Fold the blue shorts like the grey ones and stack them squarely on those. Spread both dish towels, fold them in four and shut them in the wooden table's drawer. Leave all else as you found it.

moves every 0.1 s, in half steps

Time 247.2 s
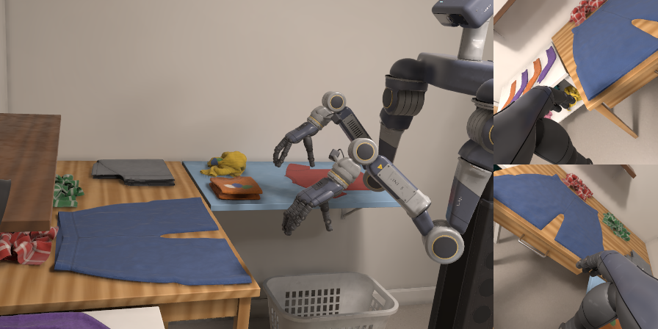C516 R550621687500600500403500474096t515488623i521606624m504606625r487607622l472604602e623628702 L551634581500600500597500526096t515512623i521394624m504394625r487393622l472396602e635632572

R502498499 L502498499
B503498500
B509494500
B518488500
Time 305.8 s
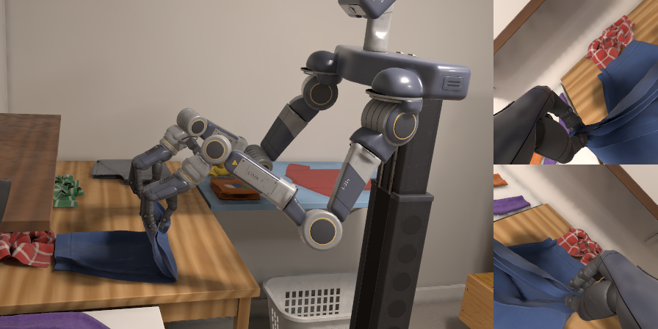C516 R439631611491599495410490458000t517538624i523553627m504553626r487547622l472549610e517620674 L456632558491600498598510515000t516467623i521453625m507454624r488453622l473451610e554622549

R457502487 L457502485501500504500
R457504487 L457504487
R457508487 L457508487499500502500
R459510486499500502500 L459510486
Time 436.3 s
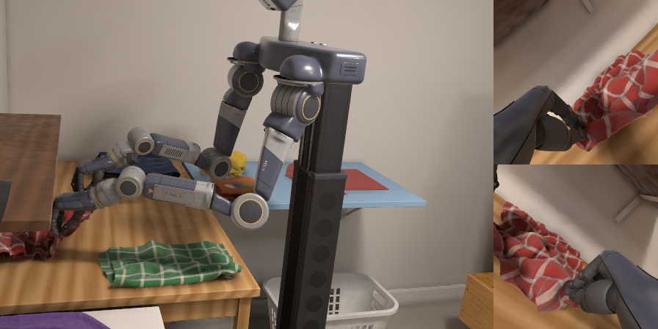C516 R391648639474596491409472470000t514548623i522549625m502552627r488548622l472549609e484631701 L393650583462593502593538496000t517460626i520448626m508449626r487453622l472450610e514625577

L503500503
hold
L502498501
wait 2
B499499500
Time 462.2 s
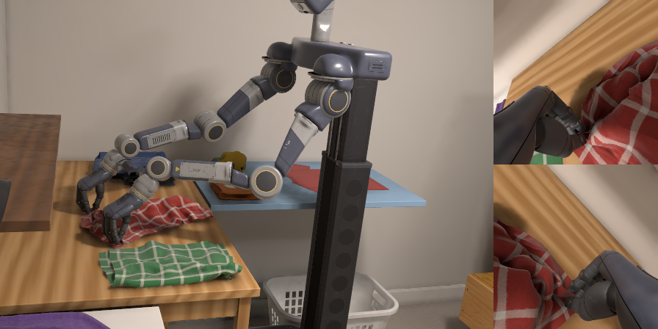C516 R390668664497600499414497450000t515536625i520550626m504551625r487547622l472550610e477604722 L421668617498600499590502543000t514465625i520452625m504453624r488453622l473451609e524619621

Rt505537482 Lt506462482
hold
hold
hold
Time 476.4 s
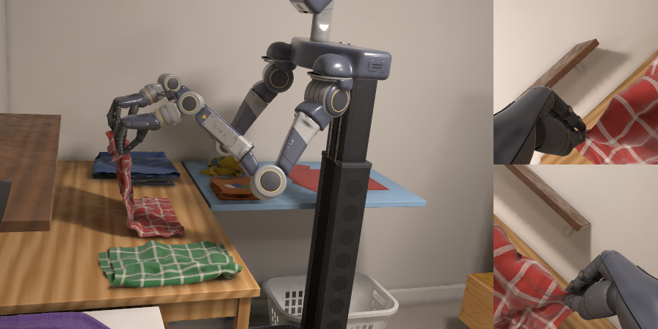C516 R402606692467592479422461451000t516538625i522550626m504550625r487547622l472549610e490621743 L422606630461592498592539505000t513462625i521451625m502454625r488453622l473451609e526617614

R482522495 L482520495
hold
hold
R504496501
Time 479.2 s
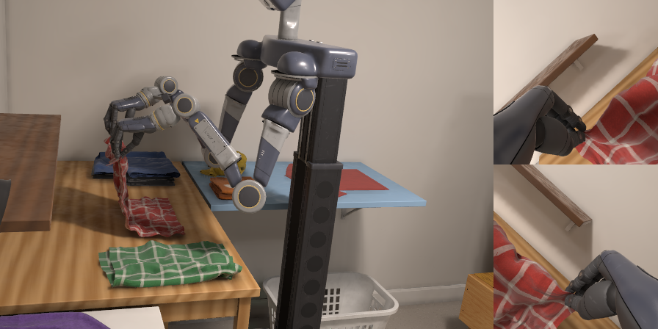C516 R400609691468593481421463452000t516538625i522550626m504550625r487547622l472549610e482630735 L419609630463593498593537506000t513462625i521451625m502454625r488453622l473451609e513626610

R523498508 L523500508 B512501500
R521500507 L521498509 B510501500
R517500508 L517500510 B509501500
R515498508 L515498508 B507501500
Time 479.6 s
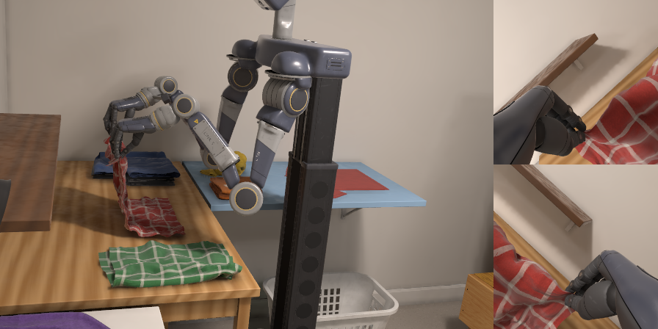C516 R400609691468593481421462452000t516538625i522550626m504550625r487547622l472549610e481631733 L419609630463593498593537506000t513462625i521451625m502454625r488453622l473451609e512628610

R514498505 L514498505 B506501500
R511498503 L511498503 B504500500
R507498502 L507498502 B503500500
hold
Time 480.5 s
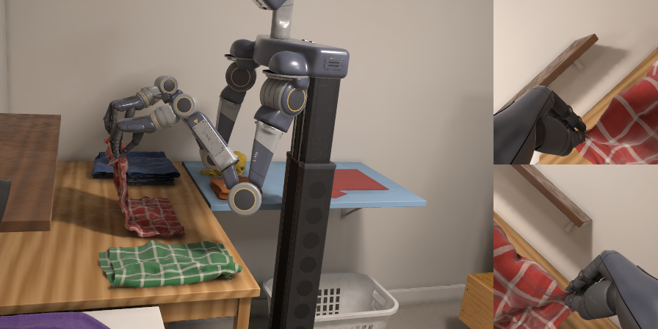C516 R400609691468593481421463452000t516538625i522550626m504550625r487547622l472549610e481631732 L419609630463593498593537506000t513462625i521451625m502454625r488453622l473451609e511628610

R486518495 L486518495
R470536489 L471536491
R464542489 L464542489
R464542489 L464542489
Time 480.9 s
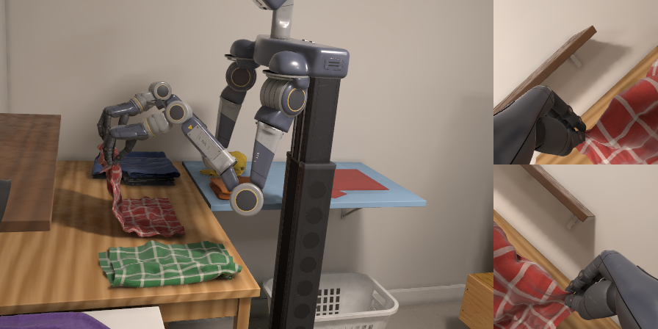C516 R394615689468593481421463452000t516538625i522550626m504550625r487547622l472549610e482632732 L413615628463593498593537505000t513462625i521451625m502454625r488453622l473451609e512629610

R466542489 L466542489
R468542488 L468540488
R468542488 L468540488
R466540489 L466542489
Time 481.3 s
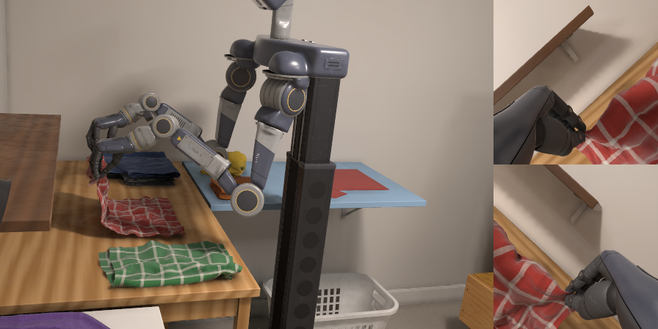C516 R386625686468593481421463451000t516538625i522550626m504550625r487547622l472549610e482632732 L405625625463593498593537505000t513462625i521451625m502454625r488453622l473451609e512629611

R464540489 L464540489
R464540489 L466540490
R468536490 L468536490501500502500
R471534491499500502500 L470534489
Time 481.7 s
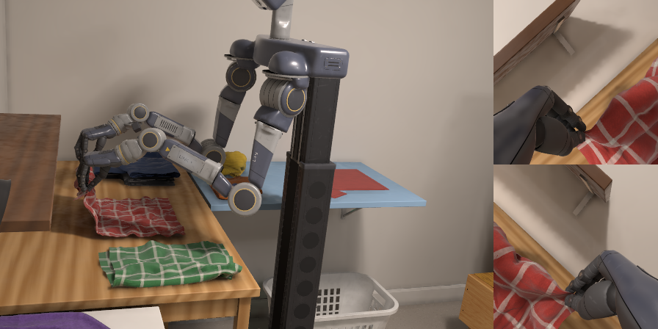C516 R379633684468593481421463452000t516538625i522550626m504550625r487547622l472549610e479631731 L398633623463593498593537505000t513462625i521451625m502454625r488453622l473451609e511628610

R473532491 L470532489499500502500
R470532489499500502500 L471532491499500504500
R470532489 L471532491
R471534491499500502500 L470532489
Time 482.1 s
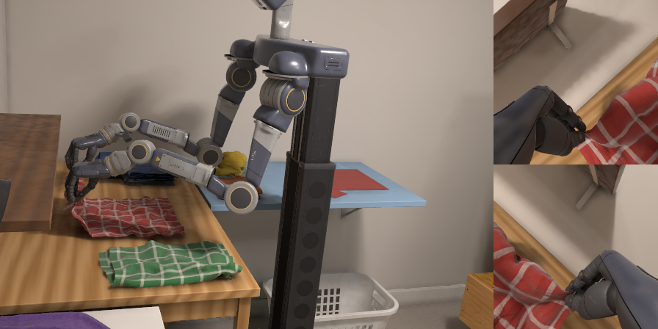C516 R371642682467592480421462452000t516538625i522550626m504550625r487547622l472549610e476630731 L390642621461592498592539505000t513462625i521451625m502454625r488453622l473451609e508627609

R471532491 L471532491501500502500
R471532491499500502500 L473532491
R471532491 L472532489499500502500
R471530491499502502500 L471532491499500504500
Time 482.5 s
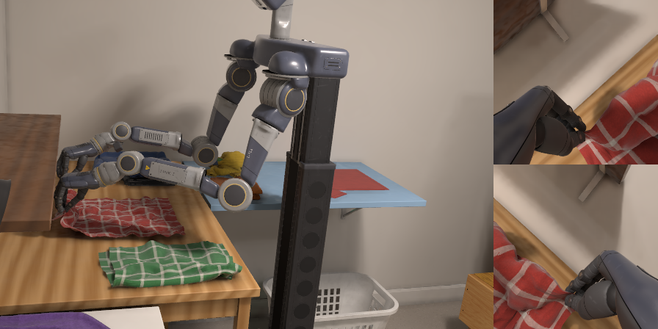C516 R364650680466592479422460452000t516538625i522550626m504550625r487547622l472549610e472628730 L383650618460592498592540505000t513462625i521451625m502454625r488453622l473451609e504626608

R475526490 L473526493
R477520492499500502500 L477520492
R479516493 L479514493501500502500e479486491
R480514495499500504500 L479514493499500504500e479488493
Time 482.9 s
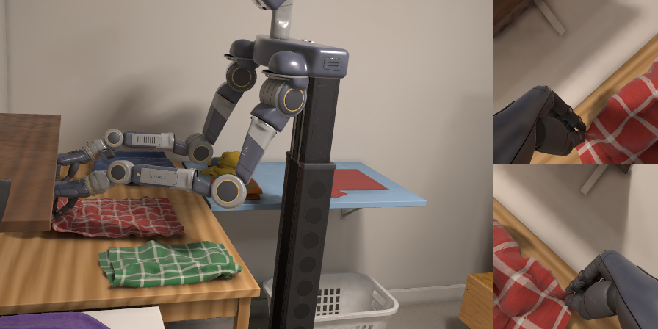C516 R358655678465591479422459453000t516538625i522550626m504550625r487547622l472549610e467626730 L377655617459591498591541505000t513462625i521451625m502454625r488453622l473451609e499623607

R479514493 L479516491e479488497
R479516493499500502500 L479518493501500502500e477488500
R479516493499500502500 L479516493501500502500e475486500
R478516494499500502500 L479516493499498502500e475486500
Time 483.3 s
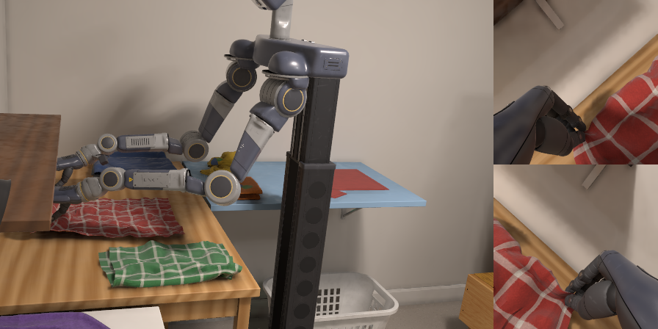C516 R352659676463590478423457453000t516538625i522550626m504550625r487547622l472549610e463624729 L371659615457590498590543505000t513462625i521451625m502454625r488453622l473451609e495621607

R479514493 L479512493e473484501
R481512493 L481512493501500502500e473484501
R481510493 L482512495
R481512493 L482514495
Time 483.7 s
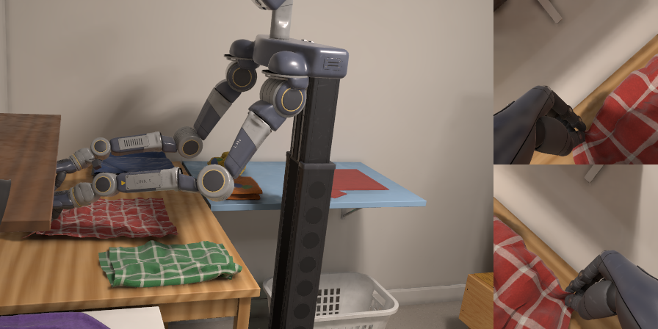C516 R347662674463590477423456453000t516538625i522550626m504550625r487547622l472549610e458621728 L367662613456590497590544505000t513462625i521451625m502454625r488453622l473451609e490618607

R481512493 L479512493
R482510495 L482510495
R491506498 L491506496
R500500500
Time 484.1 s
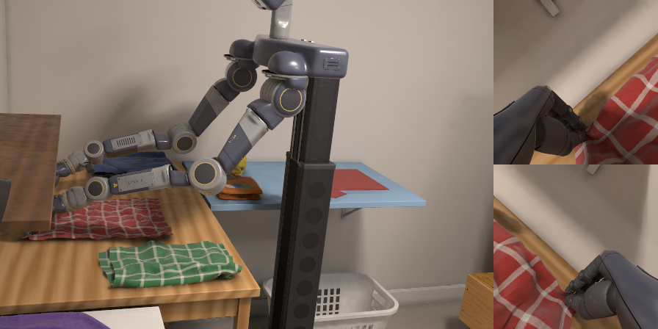C516 R343665673463590478423456453000t516538625i522550626m504550625r487547622l472549610e453617726 L362665612456590497590544506000t513462625i521451625m502454625r488453622l473451609e485614608

hold
hold
hold
hold
R502496499t503531485i498484492m501494496r500503500l500502500 L500496500t505470485i498516492m502505496r499498500l499498500
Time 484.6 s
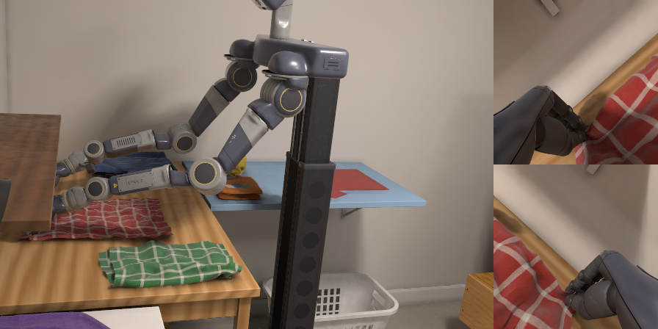C516 R343665673463590477423456453000t516538625i522550626m504550625r487547622l472549610e453617726 L362665612456590497590544506000t513462625i521451625m502454625r488453622l473451609e485614608

R500494500t501512494i499499498m500506499r499511501l498510501 L500496500499500498500t503488495i500500499m501494500r499491501l497489501
R498494499499500498500t500490499i500517500m500518501r499521502l499522501 L500496500t502511500i500482501m501476503r500480501l498481501
Rt501480500i501521499m500520500r500520500l500522500 L498496499t501520500i500477500m501479501r500479500l500477500
R499496498502500499500t500477502i500521500m500517500r501513499l502515499 L498496499499500498500t501523501i499481500r501486499
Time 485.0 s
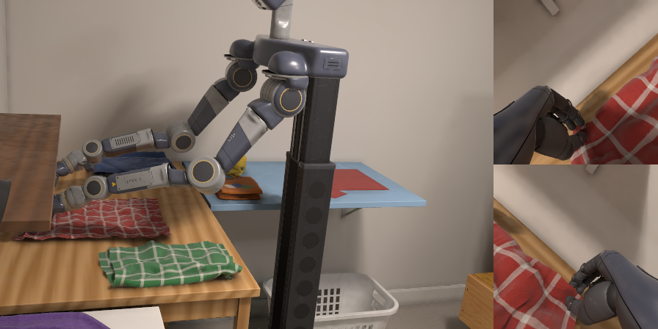C516 R342665673463590477423457453019t515531624i521564625m504566626r487565623l471569611e452616726 L362665612457590497590543505018t515469624i521437626m503435627r487436622l471433610e483613608

R499496498502500499500t500487501i500511500r501508498l502507499 L498496501t500512500i499488499m501491498r500491499l502492499
R498494499t500496500i500503500r500506499l501504499 L500496500m500494500r500494500l501496499
R499494498 L500496500502500499500i500498500m500496500
R499494498501500498500r500502500 L498494501501500498500
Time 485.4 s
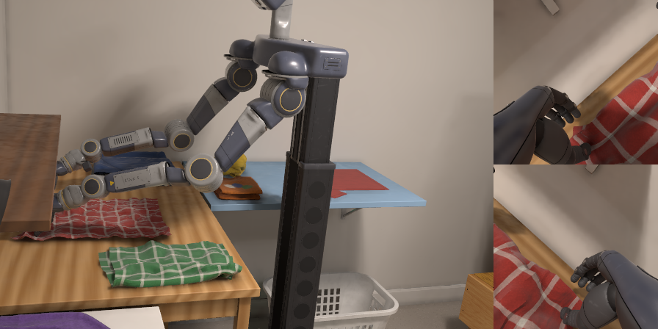C516 R341664673464591478423458453041t515519624i521574625m504575625r487574621l472576609e450615725 L361664612458591498591542506041t515481624i521425625m504426625r487426622l472424609e482611607

R500496500 L498494499
R499494498 L498496501
R499492498 L500494500499500498500
R502484499501500498500 L502486501
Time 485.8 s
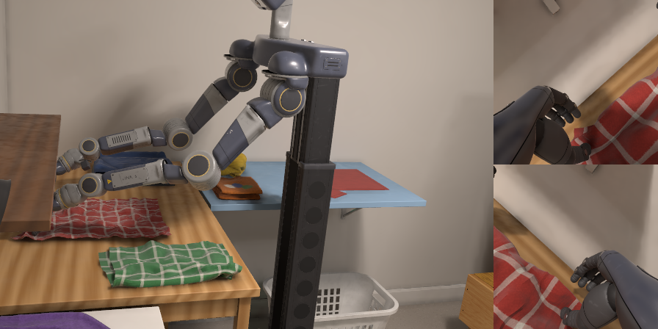C516 R340664672465591479422459452041t515519624i521574625m504575625r487575621l472577609e449614725 L360664611460591498591541506041t515481624i521425625m504426625r487426622l472423609e481610607

R506476500503502495500 L505476503501498496500
R509470502 L507472502
R511472503503502497500 L511472503501498496500
R525474508503506495500 L527476507500496494500
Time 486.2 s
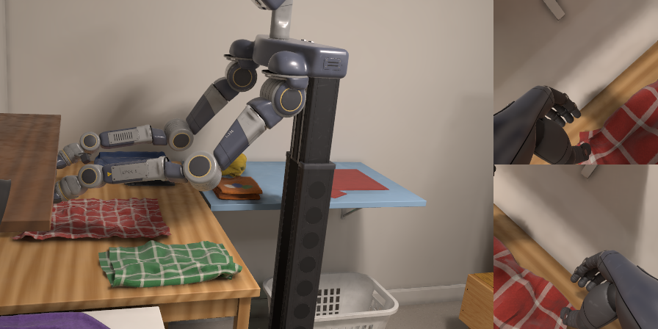C516 R342658673467593481421462453041t515519624i521574625m504575625r487575621l472577609e450615726 L361658612462593497592538507041t515481624i521426625m504426625r487425622l472423609e482610605

R541474514504508493500 L542474511500494492500
R551476519504508491500 L551474511502492491500
R549474520504508491500e528520513 L551474513502492491500
R548476518504506493500 L551478513499492490500
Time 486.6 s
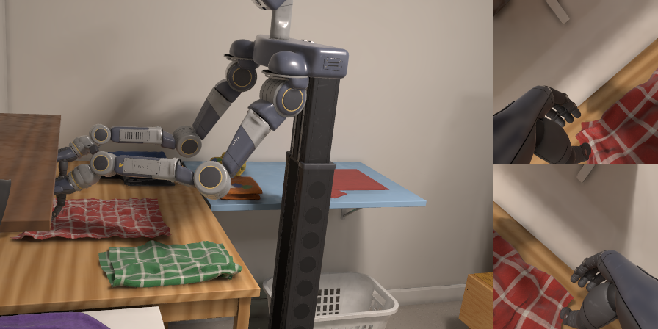C516 R351653676472595485415468457041t515519624i521574625m504575625r487575621l472577609e458621728 L371653614468595496594532513041t515481624i521426625m504426625r487425622l472423609e489616605

R548476518506506492500 L551478513501492489500
R560480521505508488500 L562480514503492489500
R571482524505510486500 L574482519503492487500
R578484527507510486500 L580484520502492485500
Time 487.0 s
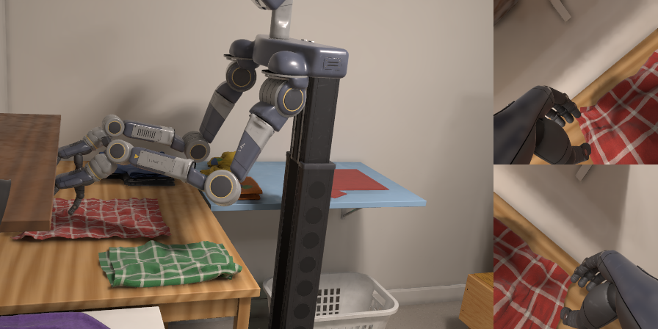C516 R362649681478597490411475461041t515519624i521574625m504575625r487575621l472577609e466626730 L382649617476597496595525518041t515481624i521426625m504426625r487425622l472423609e497621606

R578484529507508486500 L580484522502492485500
R578484527507508486500 L579484522504492484500e526514505
R573486526507508486500 L575486523504492484500
R562490521505506488500 L563490518501492487500
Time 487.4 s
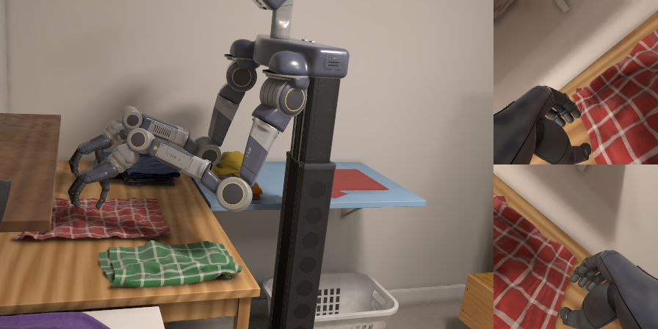C516 R380646687487599495407486466041t515519624i521574625m504575625r487575621l472577609e476630731 L400646622486599497596514525041t515481624i521426625m504426625r487425622l472423609e504626608

R550492516502504491500 L550492516502494491500
R545494513500504494500 L543494515502496493500
R540494512501504496500 L539494512501498496500
R525496508 L525496508499498498500
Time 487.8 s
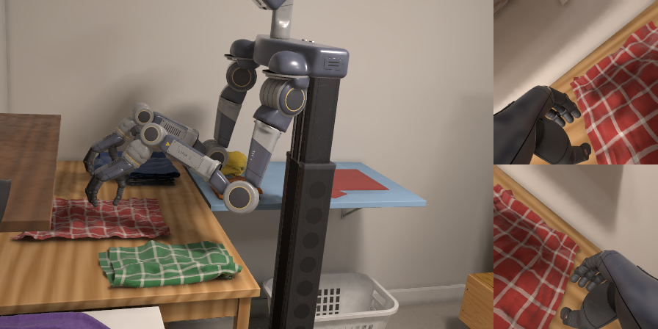C516 R392644691493600497405492470041t515519624i521574625m504575625r487575621l472577609e482632731 L412644625493600498595508530041t515481624i521426625m504426625r487425622l472423609e509628611

R509498502
L502500501
hold
hold
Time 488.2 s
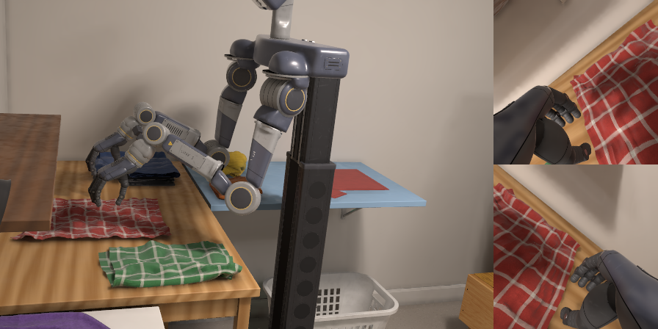C516 R393644691493600497405493470041t515519624i521574625m504575625r487575621l472577609e482632731 L413644625493600498595507530041t515481624i521426625m504426625r487425622l472423609e509628611

hold
R493520496501500498500 L495520497501500498500
R481542493503498495500 L485542492501500496500
R477548492 L482548488501500496500
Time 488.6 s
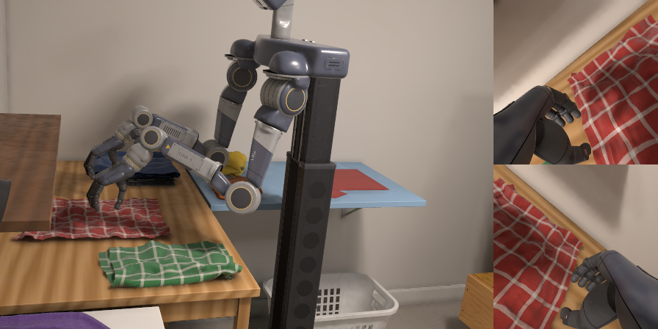C516 R391649690495600499405495470041t515519624i521574625m504575625r487575621l472577609e481631731 L412649625495600498595505530041t515481624i521426625m504426625r487425622l472423609e509628611

R478548494501500498500 L483548490501498498500
R479546493501500496500 L485546490501498498500
R482544495 L487544491501498498500
R489538497 L492538494501500498500
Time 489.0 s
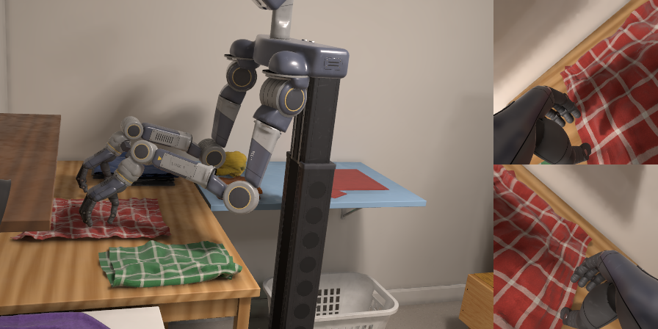C516 R386659689498600499405498469041t515519624i521574625m504575625r487575621l472577609e479631731 L408659622498600499595502531041t515481624i521426625m504426625r487425622l472423609e508628611

R498532499500498500500 L499532498
R502530501 L502530499
R502528501500500500500 L502528501
R502518501 L502518501
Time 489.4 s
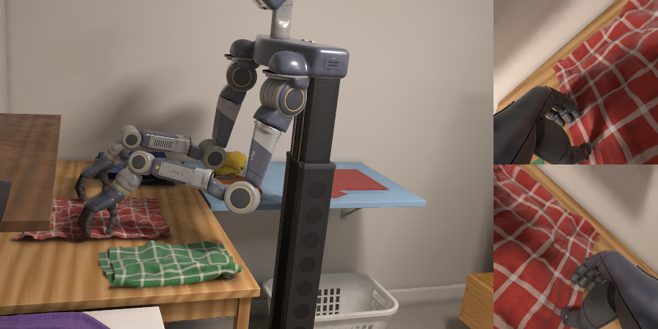C516 R385667689498600499405498469041t515519624i521574625m504575625r487575621l472577609e480631731 L408667622499600500595501531041t515481624i521426625m504426625r487425622l472423609e509628612

R502510499 L502510499
R502508499 L502508499
R502506499 L502508499
R502504501
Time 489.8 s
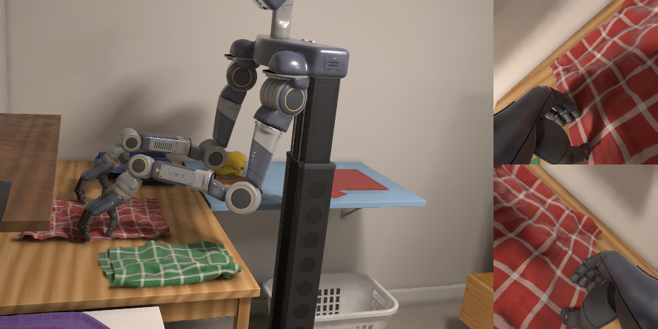C516 R385668689498600499405498469041t515519624i521574625m504575625r487575621l472577609e480631731 L407668622498600500595502531041t515481624i521426625m504426625r487425622l472423609e510629612

hold
Lt500499501
hold
Rt500504500i500496500m500496500r500496500l500495500 Lt500496500i500504500m500504500r500505500l500505500
Rt500505500i500495500m500495500 Lt500494500i500505500m500505500l500506500
